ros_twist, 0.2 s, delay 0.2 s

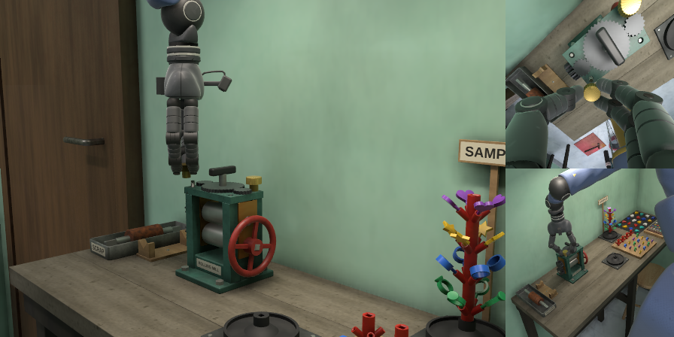R 655 60 1031, -2 -3 -100, -52 -85 4, 15, tips 0 -19 176, 15 19 178, -15 18 178. Camera 226 -844 1172, 53 83 -15, 84 -54 -1

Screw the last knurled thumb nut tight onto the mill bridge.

twist: {linear: {x: 0.013, y: -0.007, z: -0.006}, angular: {x: 0.00, y: 0.00, z: 0.00}}
gripper: {position: 0.000}
thumb: {thumb_x: 0.000, thumb_y: 0.000, thumb_z: 0.000}
index: {index_x: 0.000, index_y: 0.000, index_z: 0.000}
middle: {middle_x: 0.000, middle_y: 0.000, middle_z: 0.000}
